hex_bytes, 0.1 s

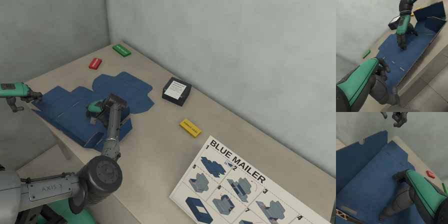R -224 760 548, -3 100 2, -85 -3 53, 96, tips 15 -13 123, 21 106 124, 4 106 126, -13 107 122, -28 105 102. L -480 682 539, 12 99 7, -80 14 -58, 27, tips 16 -18 107, 16 -76 107, 6 -43 74, -10 -40 66, -22 -39 60. Base. Camera 775, 10 76 64, 99 -13 0

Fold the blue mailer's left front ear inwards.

7F68078178008008000008008008008008008007F980D8038008008008008008007F07D98AD8017F87C8B63800800800800800800800800800800800800800800800800800800
